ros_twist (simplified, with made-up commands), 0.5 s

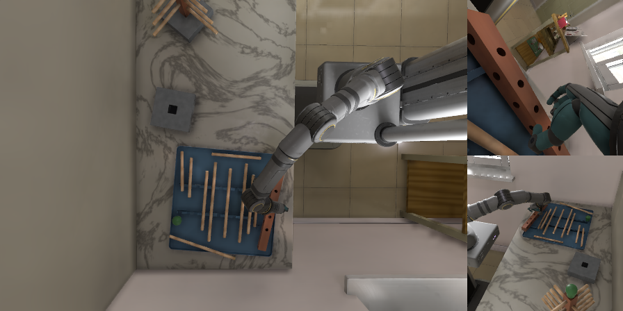R 333 451 51, 6 30 -95, -98 21 1, 28, tips 13 11 91, 13 67 92, 5 36 62. Base. Camera 516 213 1106, -3 3 -100, -100 -2 3

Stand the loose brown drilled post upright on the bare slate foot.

twist: {linear: {x: 0.000, y: 0.001, z: -0.031}, angular: {x: 0.00, y: 0.00, z: 0.00}}
gripper: {position: 0.029}
thumb: {thumb_x: 0.000, thumb_y: 0.000, thumb_z: 0.000}
index: {index_x: 0.000, index_y: 0.000, index_z: 0.000}
middle: {middle_x: 0.000, middle_y: 0.000, middle_z: 0.000}
cmd_vel: {linear: {x: 0.000, y: 0.000}, angular: {z: 0.000}}
